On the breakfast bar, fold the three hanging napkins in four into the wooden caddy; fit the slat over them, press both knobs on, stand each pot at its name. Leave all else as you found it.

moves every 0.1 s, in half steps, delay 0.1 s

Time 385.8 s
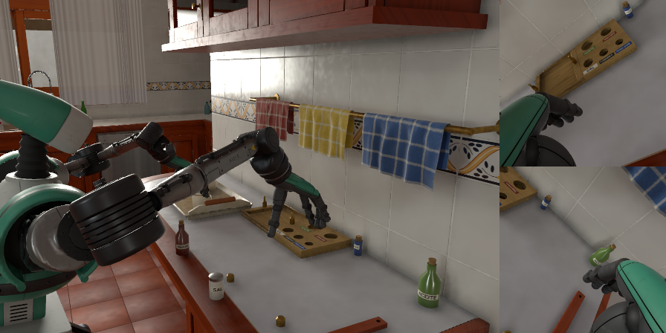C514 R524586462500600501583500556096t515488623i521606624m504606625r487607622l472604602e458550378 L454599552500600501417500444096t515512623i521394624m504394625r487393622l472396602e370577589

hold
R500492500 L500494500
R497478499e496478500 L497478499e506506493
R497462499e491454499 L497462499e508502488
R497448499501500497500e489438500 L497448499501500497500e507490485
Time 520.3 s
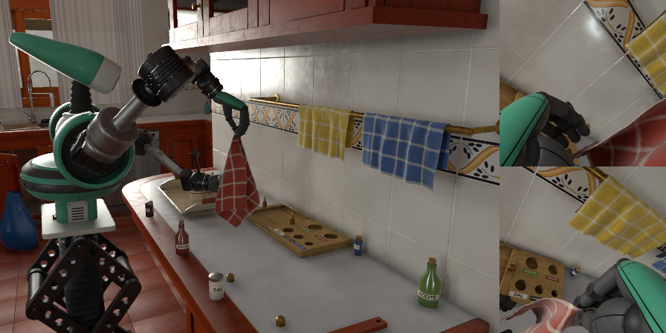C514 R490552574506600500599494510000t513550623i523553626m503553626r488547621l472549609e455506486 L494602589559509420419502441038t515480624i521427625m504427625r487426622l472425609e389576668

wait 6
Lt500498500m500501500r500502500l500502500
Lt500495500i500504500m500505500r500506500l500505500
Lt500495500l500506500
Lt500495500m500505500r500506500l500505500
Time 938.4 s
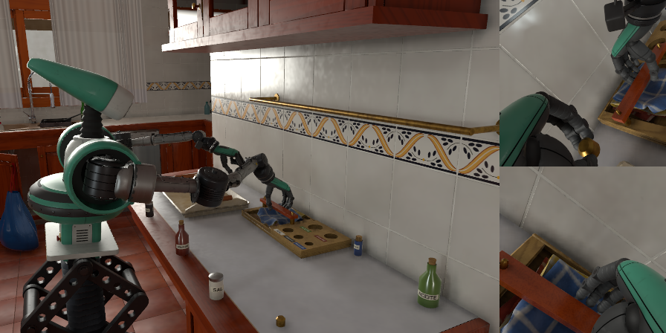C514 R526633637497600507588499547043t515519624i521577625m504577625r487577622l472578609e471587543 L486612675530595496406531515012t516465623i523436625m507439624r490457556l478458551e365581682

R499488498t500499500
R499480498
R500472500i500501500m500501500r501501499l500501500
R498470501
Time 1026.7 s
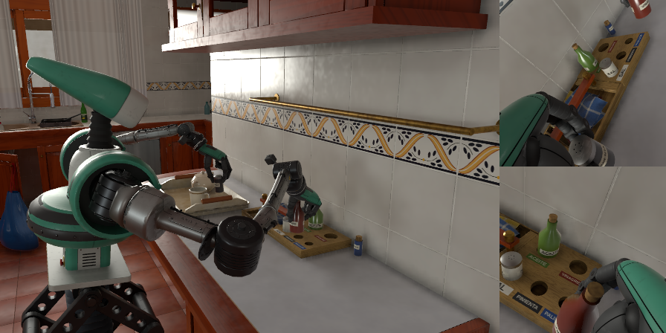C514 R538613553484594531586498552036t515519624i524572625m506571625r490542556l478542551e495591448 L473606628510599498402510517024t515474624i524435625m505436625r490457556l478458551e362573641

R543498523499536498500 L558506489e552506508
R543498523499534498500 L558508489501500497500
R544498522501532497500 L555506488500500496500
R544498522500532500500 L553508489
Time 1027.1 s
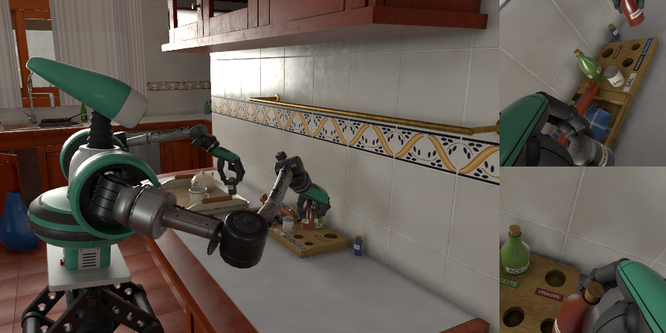C514 R548613558493594533596497529036t515519624i524572625m506571625r490542556l478542551e497591458 L485607625511599498402511518024t515474624i524435625m505436625r490457556l478458551e374575643

R543498523500532500500e508488550 L552508489
R544498526500530500500e506486555 L552508489500500496500
R544502533499530498500e502488563 L552506489
R540506545500530500500e500488579 L550508490t503478493m501509497
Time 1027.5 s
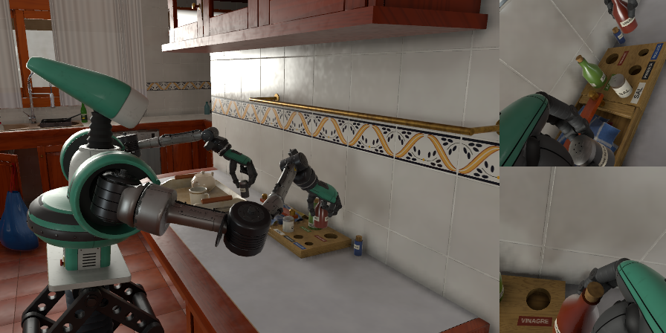C514 R558613563500594534600498506036t515519624i524572625m506571625r490542556l478542551e499589469 L496609623513599498402513518024t515474624i524435625m505436625r490457556l478458551e385577643

R536512561500530500500e492486599 L552510489499498496500
R530520568500526500500e485486604 L545510490
R521522563499522498500e477486594 L536506493
R512524543499514498500e480492567 L521504494
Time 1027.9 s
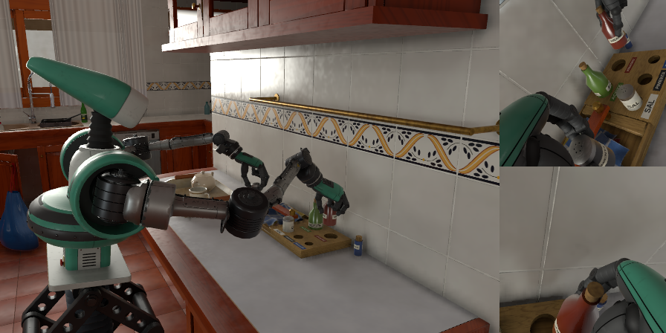C514 R567616575506594534599499486036t515519624i524572625m506571625r490542556l478542551e497586488 L507611621515599497403515517024t515474624i524435625m507435625r490457556l478458551e394578641

R505522524 L509498497
R503528507
R501530504
R501528502
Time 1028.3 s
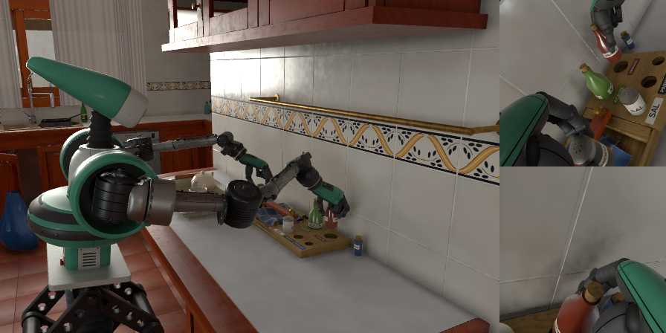C514 R569622581509594533598498479036t515519624i524572625m506571625r490542556l478542551e494586498 L510612620515599497403515517024t515474624i524435625m507435625r490457556l478458551e397579640

R499518503t503522495m500490497r500501499
R498510501
hold
hold
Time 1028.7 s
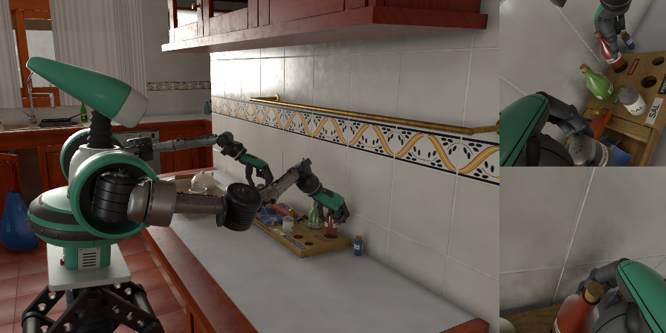C514 R569626581509594533598498479036t515519624i524572625m506571625r490543556l478542551e494588498 L510612621515599497403515517024t515474624i524435625m507435625r490457556l478458551e397579640

hold
R500498500
R500500500
R500502500
R499506498
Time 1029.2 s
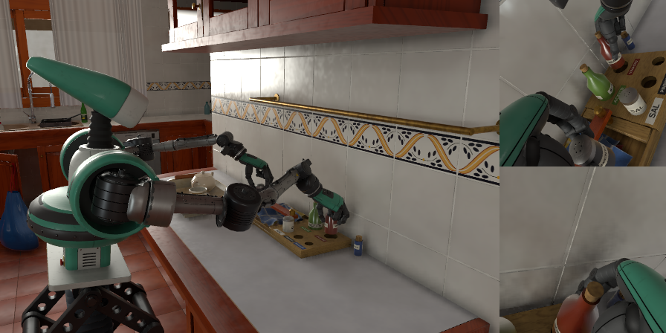C514 R569627582509594533598498479036t515519624i524572625m506571625r490543556l478542551e493588498 L510612620515599497403515517024t515474624i524435625m507435625r490457556l478458551e397579640

R497508499
R497508499
R500506500
R500506500
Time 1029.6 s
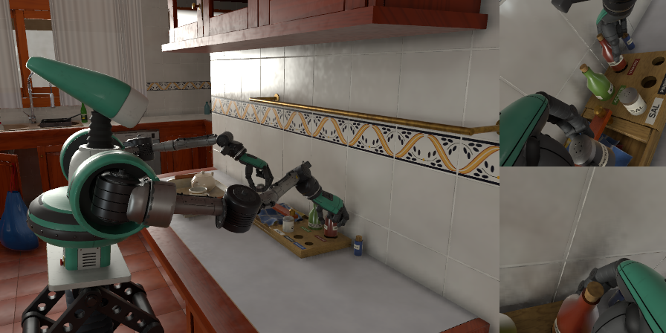C514 R569629581509594533598498480036t515519624i524572625m506571625r490543556l478542551e493589498 L510612620515599497403515517024t515474624i524435625m507435625r490457556l478458551e397579640

R499506498
R499508498
R499508498 L499498498
R498506501
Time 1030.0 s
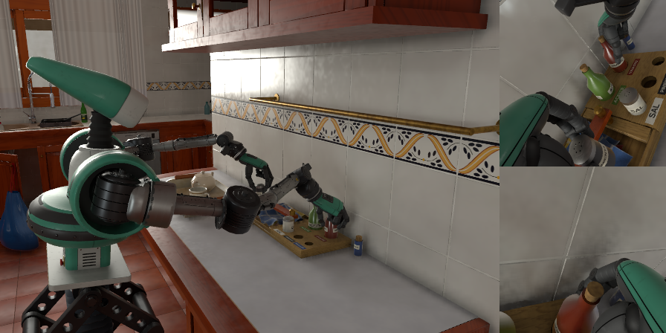C514 R569631581509594533598498479036t515519624i524572625m506571625r490543556l478542551e493589498 L510612620515599497403515517024t515474624i524435625m507435625r490457556l478458551e397579640

R498504501
hold
Lt504479493m499510496
hold
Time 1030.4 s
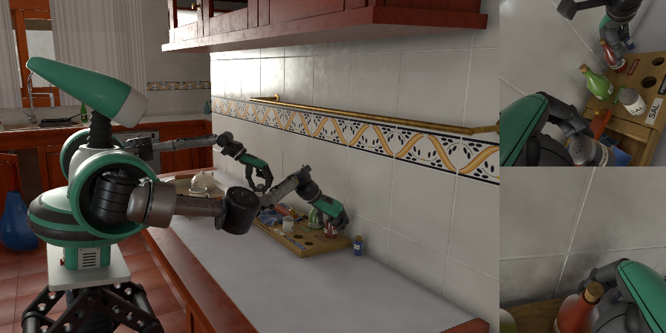C514 R569632581509594533598498479036t515519624i524572625m506571625r490543556l478542551e493590498 L510612620515599497403515517024t515474624i524435625m507435625r490457556l478458551e397579640

hold
R500500500
hold
R499504498
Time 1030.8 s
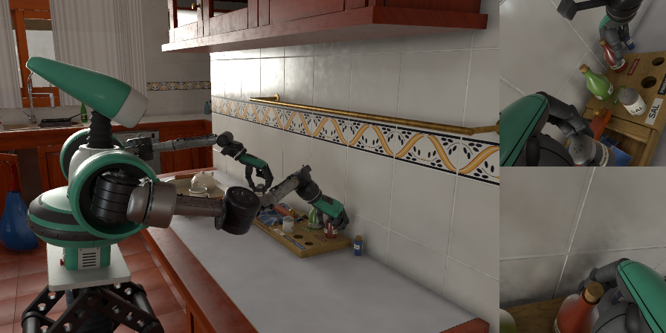C514 R569632582509594533598498479036t515519624i524572625m506571625r490543556l478542551e493590499 L510612620515599497403515517024t516474624i524435625m506436625r490457556l478458551e397579640

R499506498
R499506498
R498506501
hold
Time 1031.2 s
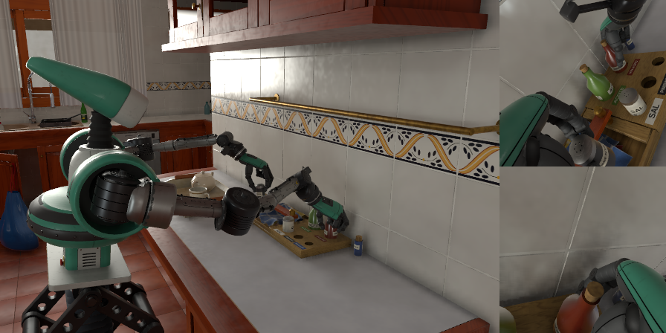C514 R569634581509594533598498479036t515519624i524572625m506571625r490543556l478542551e493591499 L510612620515599497403515517024t516474624i524435625m506436625r490457556l478458551e397579640

R500502500
Lt502479494m500509497
R499500498
hold
Rt501522495
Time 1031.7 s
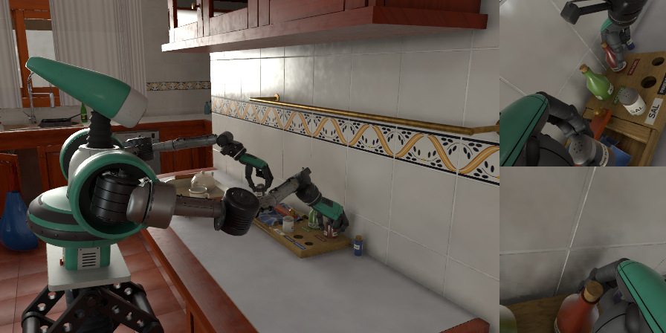C514 R569634582509594533598498480036t516519624i524572625m506571625r490543556l478542551e492591499 L510612620515599497403515517024t516474624i524435625m506436625r490457556l478458551e397579640

Rt500517496i499491498m500493498
Rt500506499i500497499m500497499
Rt500499500i500501500m500501500
Rt500499500i500501500m500501500
Rt500498500i500502500m500502500
R500500500t500498500i500502500m500502500
Rt500495500i500506500m500507500r500499501l500499501 Lt501479493
Rt500492500i500510500m500511500r500499502l500500503
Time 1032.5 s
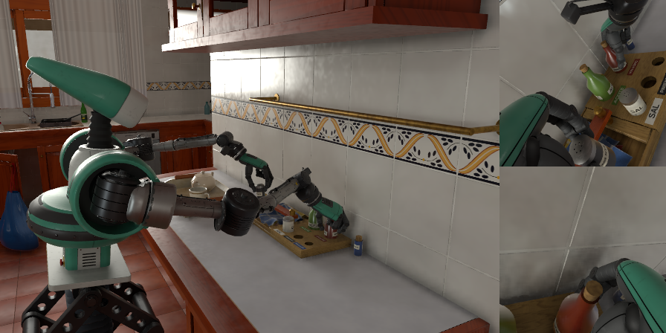C514 R569634581509594533598498479042t516516624i524574625m506573625r490543556l478542551e492591499 L510612620515599497403515517024t516474624i524435625m506436625r490457556l478458551e397579640

Rt500494500m500509500r500498506l501498505
Rr500499504l500499503
Rr500497504l501498505
Rr500498503
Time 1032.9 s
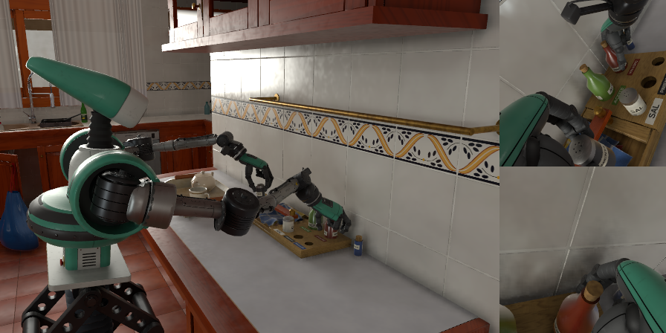C514 R569634581509594533598498479059t515510624i524584625m506584625r490541560l478540555e492591499 L510612620515599497403515517024t515474624i524435625m506435625r490457556l478458551e397579640

Rr500499503
Rr500500502l500500502
Rr500500502
Rr500500502
Rr500501501
Rr500501501
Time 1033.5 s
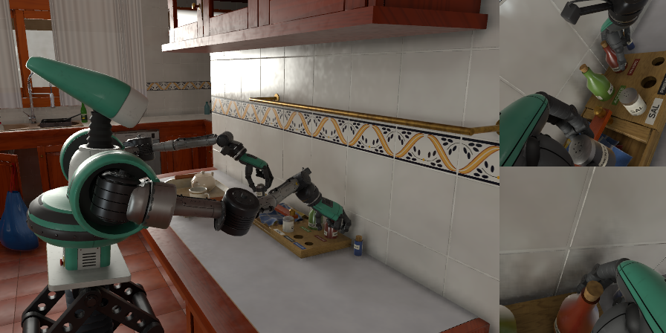C514 R569634581509594533598498479059t515509624i524584625m506584625r490540565l478539560e492591499 L510612620515599497403515517024t515474624i524435625m506435625r490457556l478458551e397579640

R499496498
R499490498
R498480494
R497470493
R495464487
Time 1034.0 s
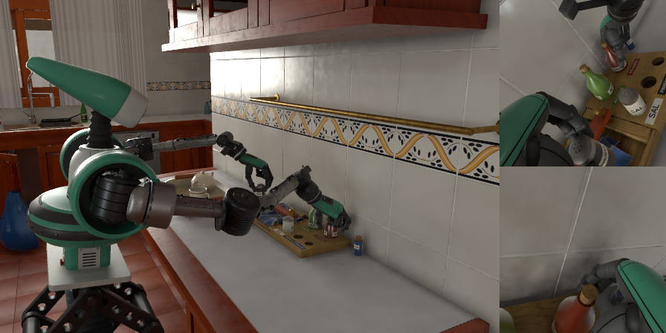C514 R569632581509594533598498479059t515509624i524584625m506584625r490540566l478539560e493591498 L510612620515599497403515517024t515474624i524435625m506435625r490457556l478458551e397579640

R494462483
R493460481500502500500e513486472
R492456478
R489450470504506499500
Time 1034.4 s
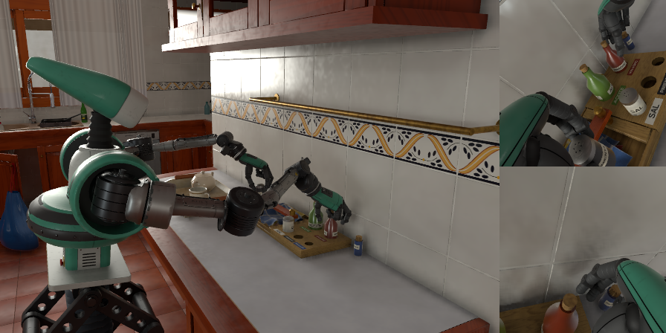C514 R567624577510594533598498478059t515509624i524584625m506584625r490540566l478539560e495589493 L510612620515599497403515517024t515474624i524435625m506435625r490457556l478458551e397579640

R487448464507510497500t500502500i499499500m500499500
R492464462509514497500t500501500
R503482463509516497500
R514498458511524496500t500505500i500497500m500498500r500500499l500500499
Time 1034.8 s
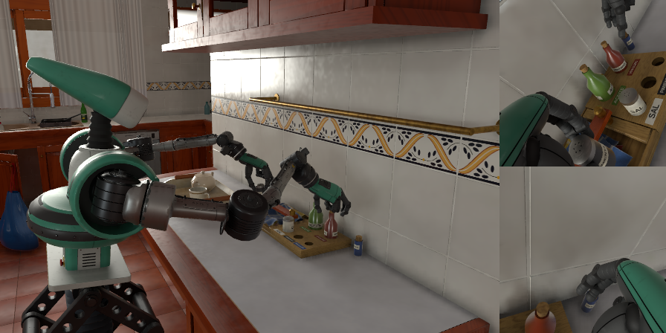C514 R566615570515592537596497471058t516510624i523583625m506583625r490540566l478539560e498588484 L510612620515599497403515517024t515474624i524435625m506435625r490457556l478458551e397579640

R519504454513530495500t499502500i500498500m500498500r499500500l501500500
R519510454515534494500t500505500i500498500m500497500
R518512457514534493500t500509499i500495500m500495499r500501498l500500498
R518514463512532493500t500502500i500499500m500499500r500500501l500500499
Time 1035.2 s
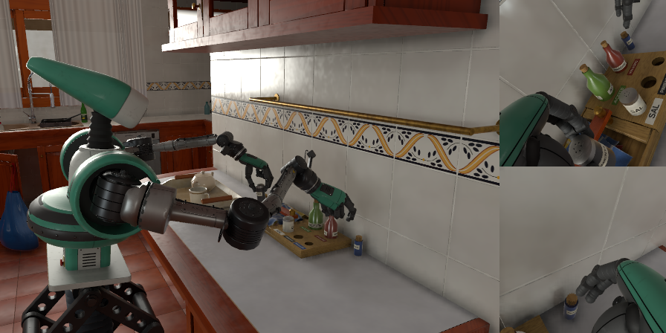C514 R570616561527587541587497450051t515514624i523581625m506581625r490540566l479539560e498591478 L510612620515599497403515517024t515474624i524435625m506435625r490457556l478458551e397579640

R516516473511528494500t500506500i500496500m500496500r500500499l500500499e499506496
R519524482508526493500t500497500i501500500m500500501r500500501l500500501
R521532488508524493500t500499500 Lt502479494m499510495
R523542494508524493500t500497500i500499500m500501500r500500501
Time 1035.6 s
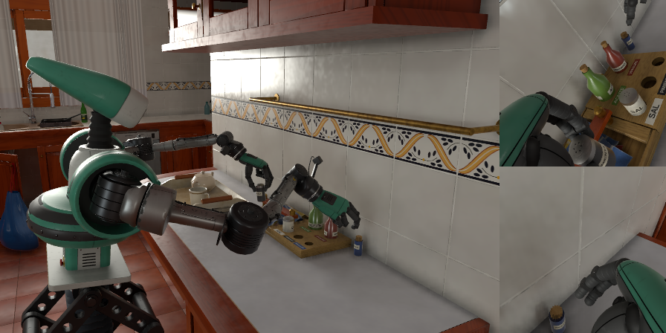C514 R575620556539582541575497434044t515518624i524578625m506578626r490540565l478539559e497593477 L510612620515599497403515517024t515474624i524435625m506435625r490457556l478458551e397579640

R525544497508522493500m500499499
R518536502504516494500
R511522500503510497500m500499500
R504508500501504497500 Lm501509497
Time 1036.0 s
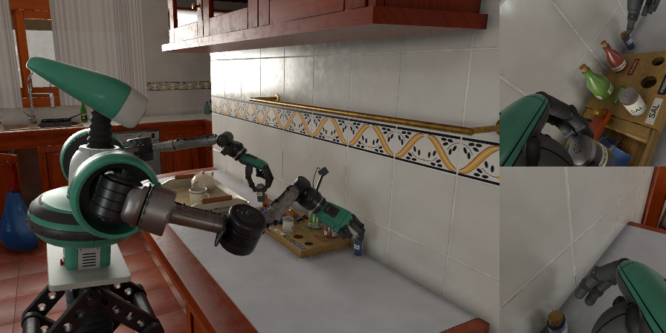C514 R579628555548579539565498424045t515516624i524577625m506577625r490540566l478539559e496596483 L510612620515599497403515517024t515474624i524436625m505436625r490457556l478458551e397579640

hold
hold
hold
R501502502
R504506505
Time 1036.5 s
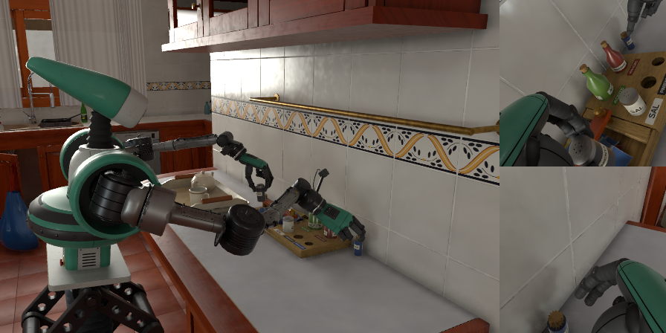C514 R580629555549578538564498423045t515516624i524577625m506577625r490540566l478539559e495597484 L510612620515599497403515517024t515474624i524436625m507436625r490457556l478458551e397579640

R507512506
R511516507
R512518508
R512518510
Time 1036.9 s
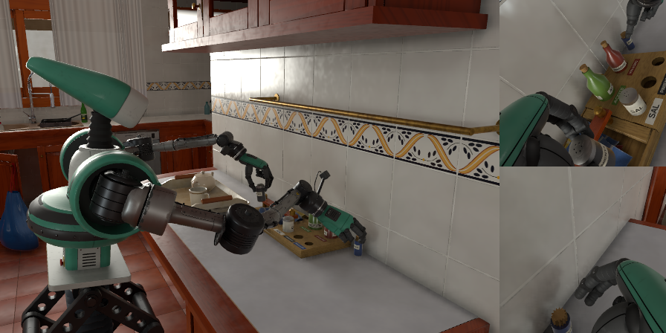C514 R581631556549578538564498423045t515516624i524577625m506577625r490540566l478539559e495597486 L510612620515599497403515517024t515474624i524436625m507436625r490457556l478458551e397579640

R512518510
R512520510
R512520510
R510518509
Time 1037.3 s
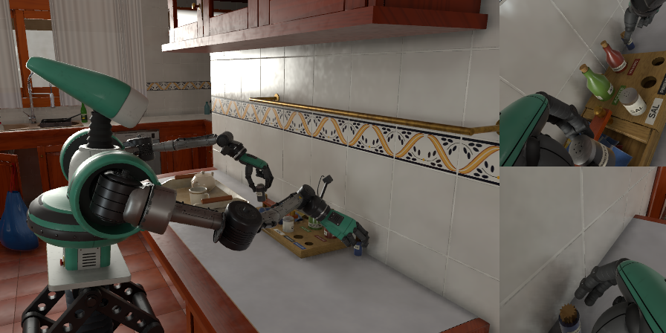C514 R584635559549578538564498423045t515516624i524577625m506577625r490540566l478539559e493597491 L510612620515599497403515517024t515474624i524436625m507436625r490457556l478458551e397579640

R508514505
R505508502
hold
R500500500
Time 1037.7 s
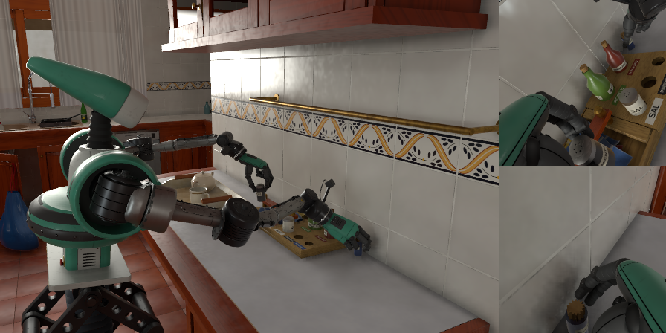C514 R586639560549578538564498423045t515516624i524577625m506577625r490540566l478539559e492597495 L510612620515599497403515517024t515474624i524436625m507436625r490457556l478458551e397579640

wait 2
Rt500502500i500497500m500497500
Rt500505500i500495500m500495500
Ri500495500m500495500
Rt500504500i500495500m500495500
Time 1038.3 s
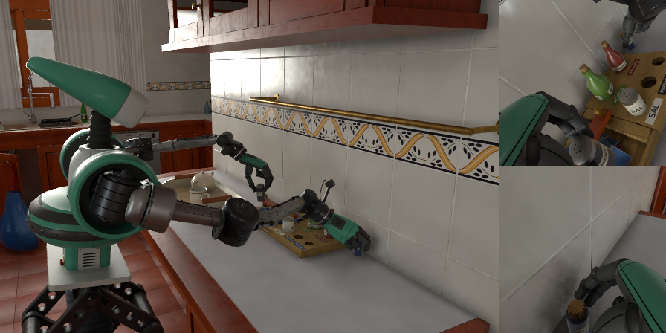C514 R586639560549578538564498423041t515518624i524574625m506574625r490540566l478539559e492597496 L510612620515599497403515517024t515474624i524436625m507436625r490457556l478458551e397579640

Rt500504500i500495500m500495500
Ri500495500m500495500
Rt500504500i500495500m500495500
Rt500504500i500495500m500495500
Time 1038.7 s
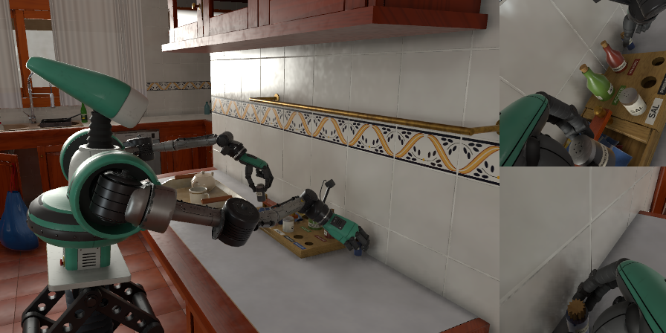C514 R586639560549578538564498423030t515523624i524568625m506568625r490540566l478539559e492597496 L510612620515599497403515517024t515474624i524436625m507436625r490457556l478458551e397579640

Rt500504500i500495500m500495500
Rt499504500i500495500m500495500
Rt499500500i500495500m500497500
Rt500503499i500499499m500499499
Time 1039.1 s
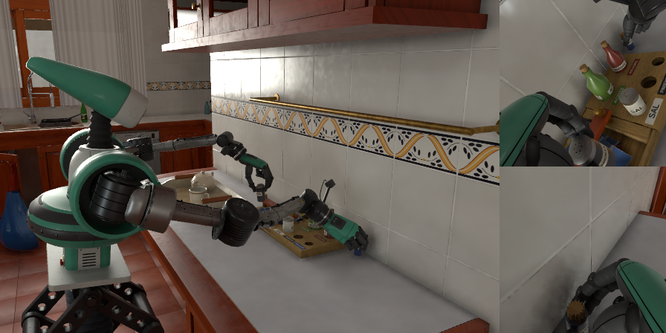C514 R586639560549578538564498423021t515526624i524563626m506563626r490540566l478539559e492597496 L510612620515599497403515517024t515474624i524436625m507436625r490457556l478458551e397579640

Rt501509498i499497499m500497498r500500498l501500499
Rt501515496i499496498m500495497r500500497l501500497
hold
Rt501513497i499493498m500494498r500500497l501500497
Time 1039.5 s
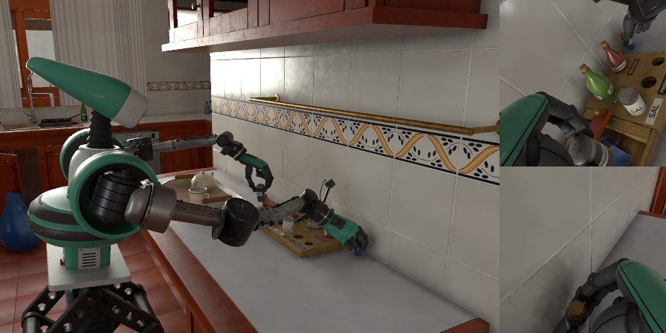C514 R586639560549578538564498423020t515527624i524562625m506562625r490540564l479539558e492597496 L510612620515599497403515517024t515474624i524436625m507436625r490457556l478458551e397579640

Rm500493498r500500497l501501498
Rt501512497l501501498
Rr500500497l500500498
hold
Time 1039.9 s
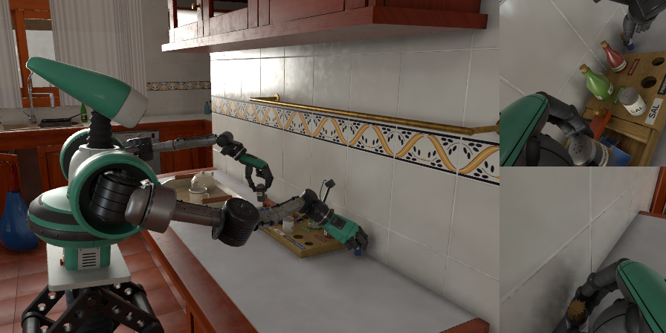C514 R586639560549578538564498423019t515528624i524562625m507562625r490540561l479540555e492597496 L510612620515599497403515517024t515474624i524436625m507436625r490457556l478458551e397579640

Rr500501497l500500498
Lt503479495m499510496
R500494500
R498488501r500501498l500501499
R497476499
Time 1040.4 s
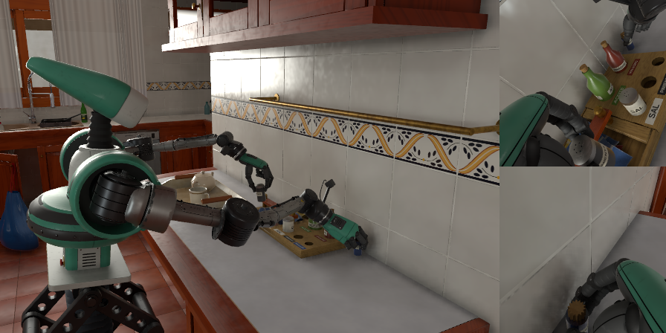C514 R586639560549578538564498423019t515528624i524562625m507562625r490541558l479540552e492596496 L510612620515599497403515517024t515474624i524436625m506436625r490457556l478458551e397579640

R495468498
R492462495r499501499l500501499
R487462494e512490474
R474460495500490500500e516494456
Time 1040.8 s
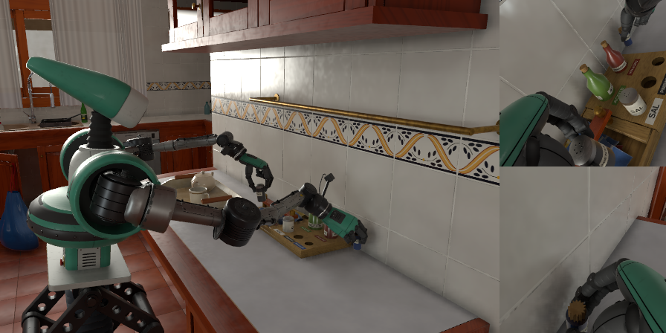C514 R585633560549578538564498423019t515528624i524562625m507562625r490542556l478541551e493596493 L510612620515599497403515517024t515474625i524436625m506436625r490457556l478458551e397579640

R460458496498480501500e515502437
R445460497498470501500e512508423
R434468501500464500500e509510420
R429482505501460502500
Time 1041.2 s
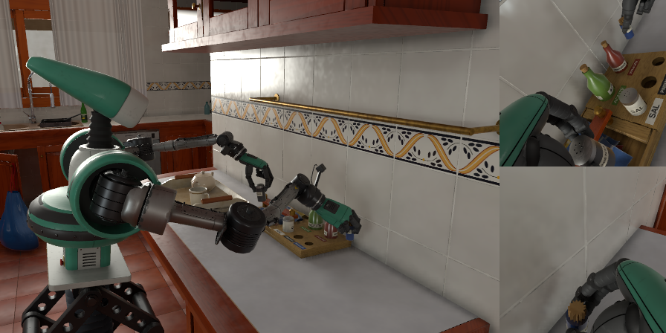C514 R577624559544579544573497432019t515528624i524562625m507562625r490542556l478542551e496596481 L510612620515599497403515517024t515474625i524436625m506436625r490457556l478458551e397579640

R427494510501460502500
R423502518500460500500
R423502522500460500500
R432502519500466500500
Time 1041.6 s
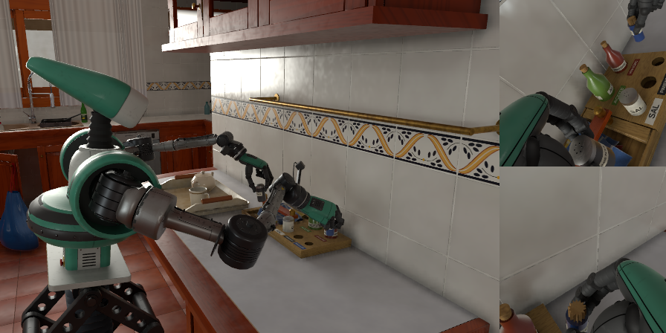C514 R562622562531578554589497455019t515528624i524562625m507562625r490542556l478542551e496598467 L510612620515599497403515517024t515474625i524436625m506436625r490457556l478458551e397579640

R448502515502476499500
R466508511503486501500e499500485
R481512507501494502500 Lt502478493m500509496
R489520504
